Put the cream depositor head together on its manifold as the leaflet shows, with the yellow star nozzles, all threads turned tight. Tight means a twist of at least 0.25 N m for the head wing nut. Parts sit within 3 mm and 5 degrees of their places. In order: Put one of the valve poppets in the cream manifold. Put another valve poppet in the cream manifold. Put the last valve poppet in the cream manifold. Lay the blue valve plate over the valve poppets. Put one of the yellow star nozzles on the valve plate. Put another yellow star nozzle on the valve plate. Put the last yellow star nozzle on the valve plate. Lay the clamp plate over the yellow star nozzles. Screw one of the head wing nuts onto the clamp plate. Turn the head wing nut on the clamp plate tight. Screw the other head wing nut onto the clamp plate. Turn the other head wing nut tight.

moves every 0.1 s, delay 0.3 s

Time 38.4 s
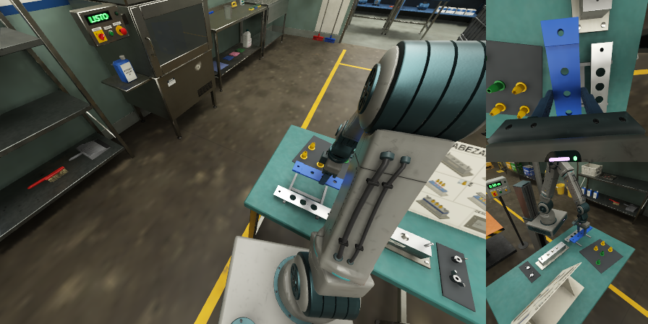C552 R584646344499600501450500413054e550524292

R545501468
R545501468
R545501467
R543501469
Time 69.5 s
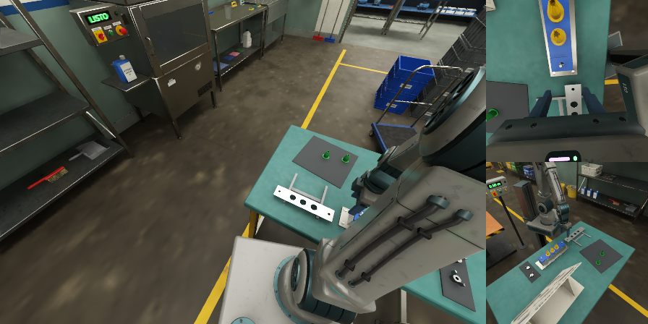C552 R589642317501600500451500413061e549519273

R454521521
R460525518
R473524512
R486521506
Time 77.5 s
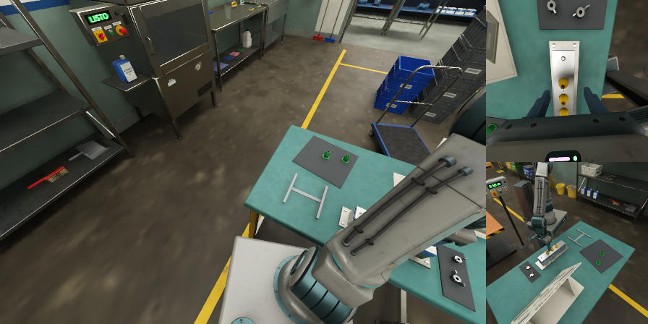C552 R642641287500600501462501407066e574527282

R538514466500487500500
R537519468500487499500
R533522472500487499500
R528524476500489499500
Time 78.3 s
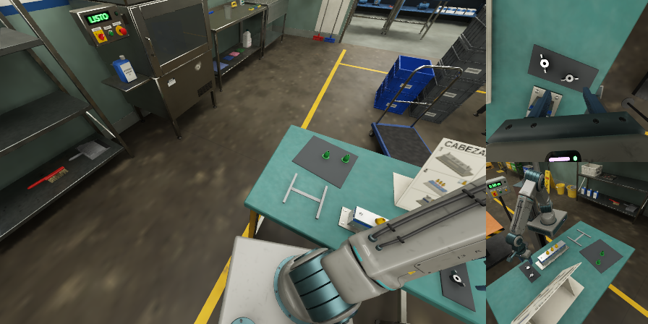C552 R668655263499600501495501400062e601541276

R500500500
hold
hold
hold
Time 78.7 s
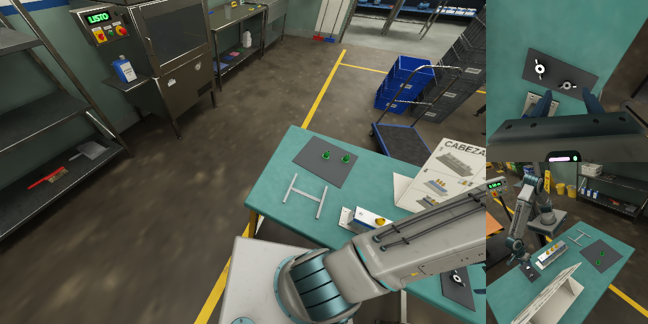C552 R669658263499600501496501400059e603543276

R501513500
R501525501
R501529501
R501523500
R500513499500499499500
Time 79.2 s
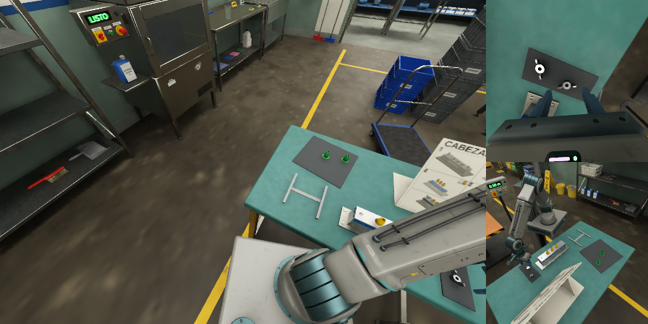C552 R670661263499600501496501400059e606545276

hold
R500500500
R499500500500501500473
hold
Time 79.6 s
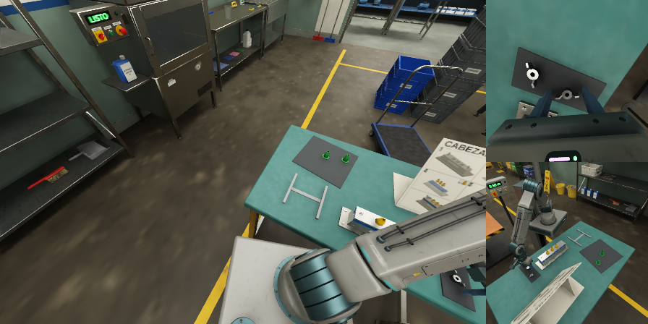C552 R670669263500600501497501400059e609548276

R500500500500500500500
hold
hold
hold
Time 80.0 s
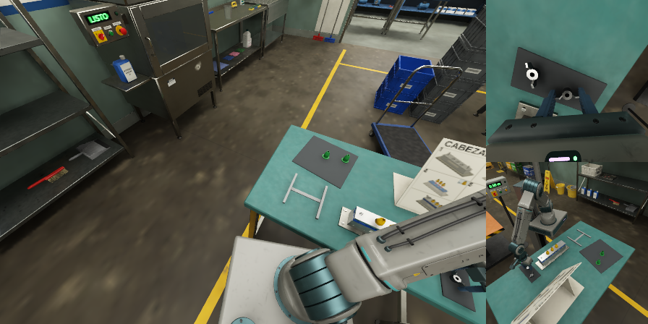C552 R670669263500600501496501400043e609548276

R500490500500497500500
R500481500500493500500
R500475500500488500500
R499476500500483500500
R500476500500481500500
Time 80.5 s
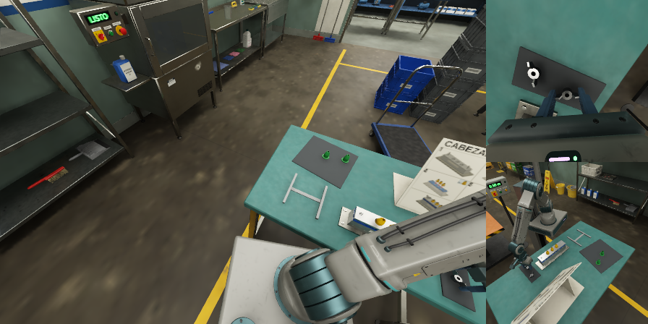C552 R670665263500600501501501400043e607546276

R500476500500481500500
R500476500500481500500
R500477500500481500500
R499478501500481500500
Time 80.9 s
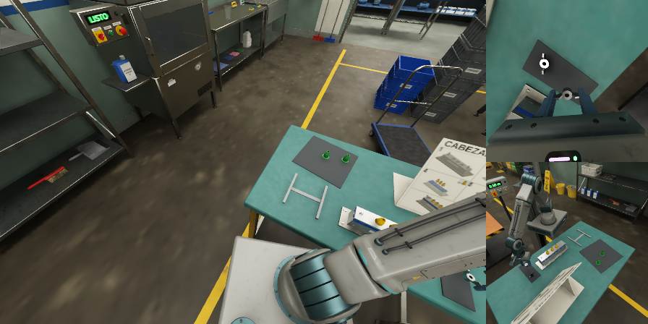C552 R670655263500600501526501403043e602541273

R498479502500480500500
R497481504500480500500
R496483505500481500500
R494486507500481500500
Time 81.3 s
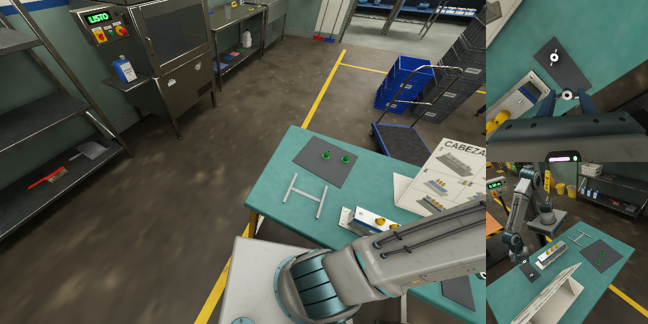C552 R669646263500600501551501414043e598537270

R492489510500481500500
R491492512500481500500
R489494514500481500500
R488496516500481500500
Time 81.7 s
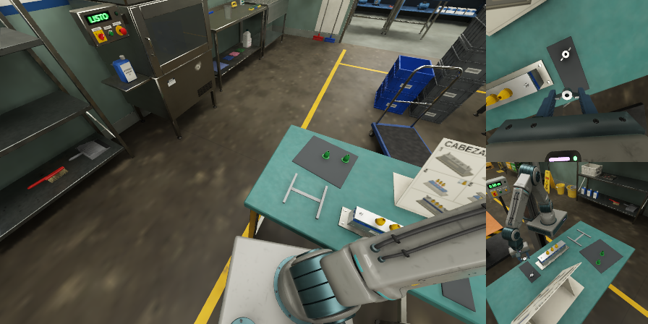C552 R667640266500600501573501431043e594534268

R487497517500481500500
R486499518500481500500
R486500518500481500500
R485500518500480500500
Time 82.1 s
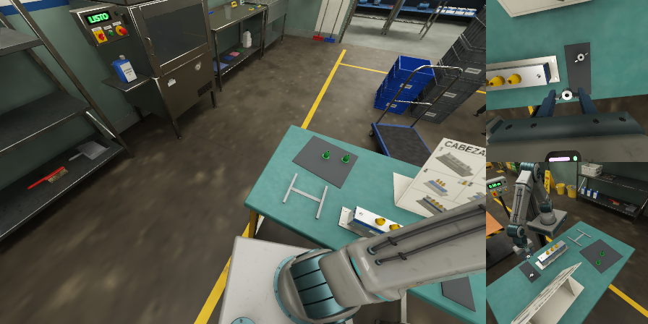C552 R663639272500600501588501453043e590531268

R485500518500481500500
R486501518500481500500
R487502517500482500500
R490507513500486500500
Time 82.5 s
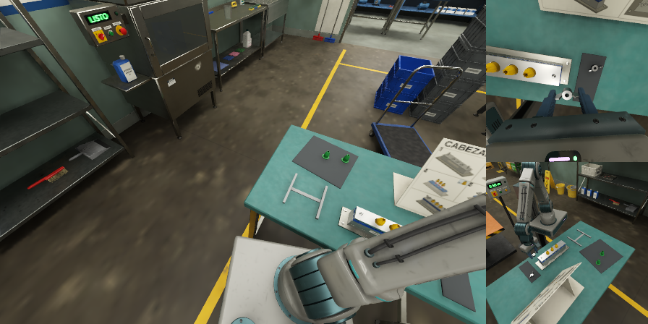C552 R657639280500600501598500479043e586529269

R494511508500492500500
R497509503
hold
hold
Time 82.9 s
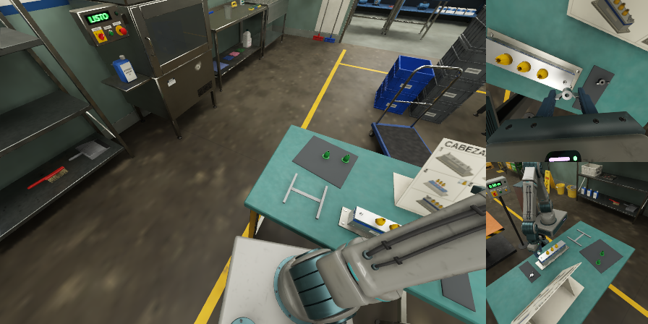C552 R653640285500600500600500498043e584528270

hold
R500508500
R498515499
R498516499500499500500
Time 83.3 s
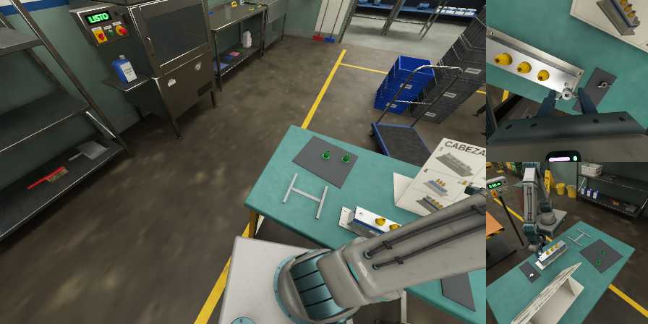C552 R652642285500600500600500499043e585529270

R499512499
R500509500
R500508500
R500507500
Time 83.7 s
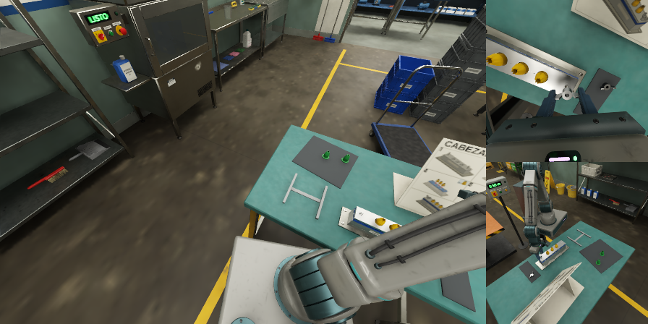C552 R652648285500600501600500500043e588531271

R500506500
R500504500
hold
hold
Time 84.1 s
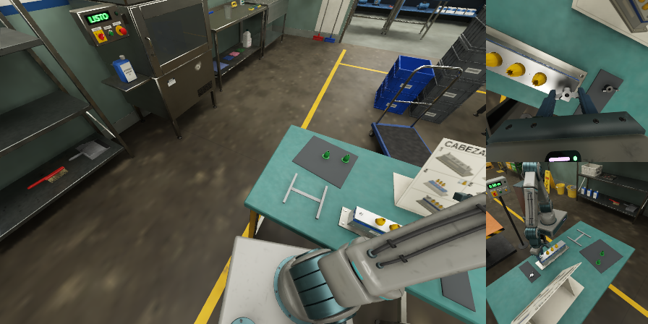C552 R652651285500600501600500500043e590532271

R500500499500523500500
R500500499500546500500
R500500500500558500500
R500500500500559500500
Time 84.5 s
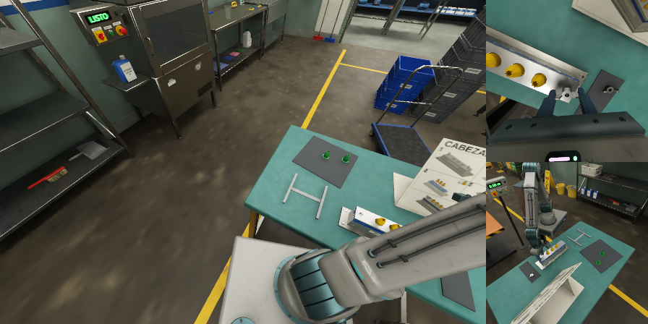C552 R652651285500600501600500490043e589532272

R500500500500559500500
R500500500500556500500
R500500500500543500500
R500500500500527500510
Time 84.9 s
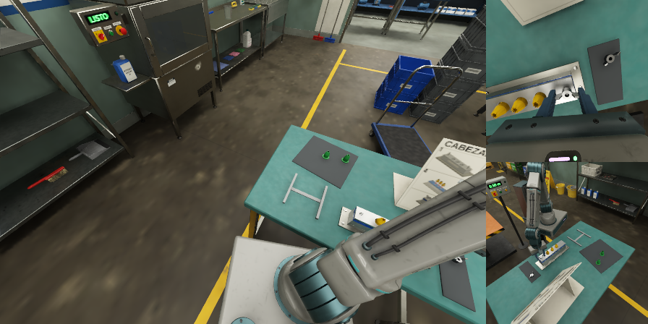C552 R652651285500600501560500420043e588532278

R500500500500513500509
hold
hold
hold
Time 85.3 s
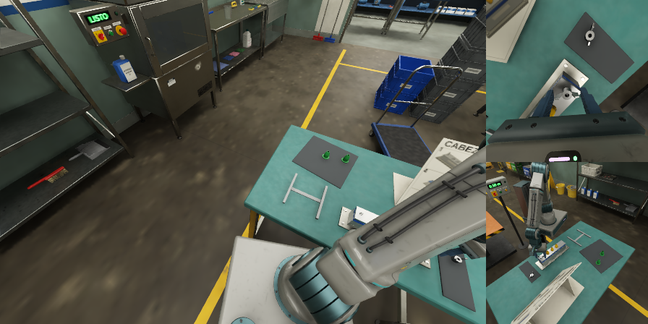C552 R652651285500600500521500402053e587533282

hold
R491498498
R484496496
R486496492
R495498490500499500500
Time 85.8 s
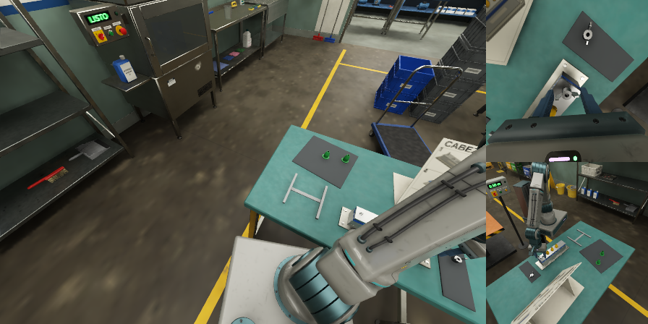C552 R651651285500600500520500402052e586532281

R510500496500494501500
R520500505500488501500
R531500505500484500500
R537500498500483499500
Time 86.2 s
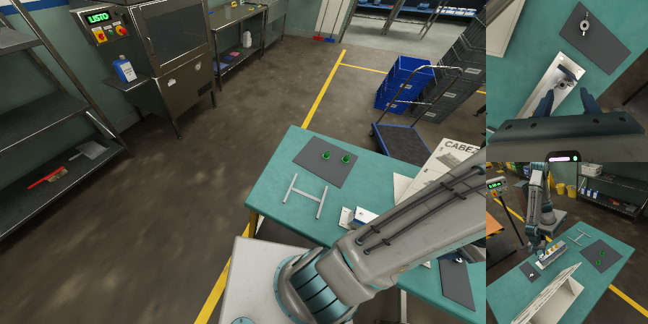C552 R649650282500600500523500403052e585531280

R529501484500484500500
R514500473500484500500
R494500472500484499500
R479500477500484499500
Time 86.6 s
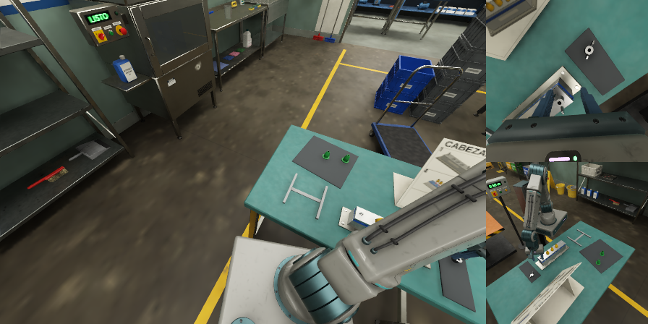C552 R661650281499600500545501410053e593536279

R471500495500484500500
R473500512500483500500
R488500529499483500500
R503500536499483500500
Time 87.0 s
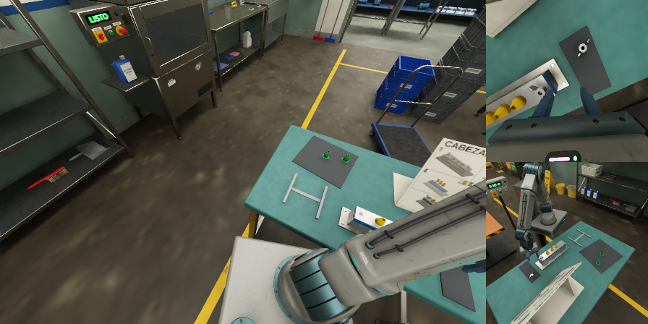C552 R655650273500600501563501423051e590532273

R521500533500483500500
R531501523501484501500
R532501502501484500500
R524500483500484500500
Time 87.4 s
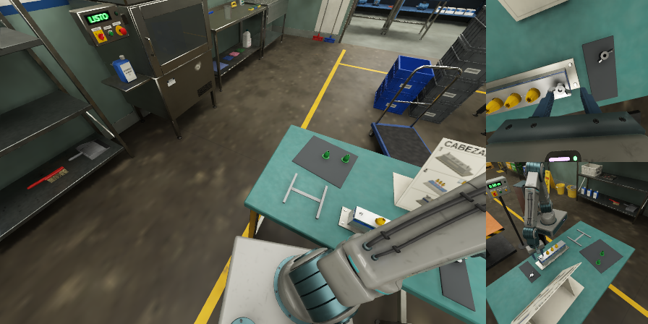C552 R655650285500600500580500440052e590533277

R508499471500484499500
R492500470500484499500
R477500481500484500500
R471500497500484500500
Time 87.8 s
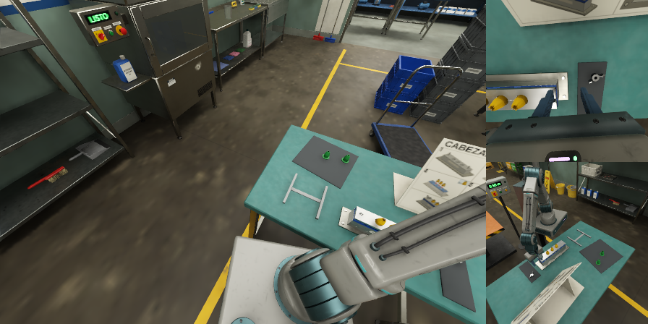C552 R664650281500600500592500460053e596537273

R476500520500484500500
R486500534500483500500
R503500539500483501500
R517501535500484501500
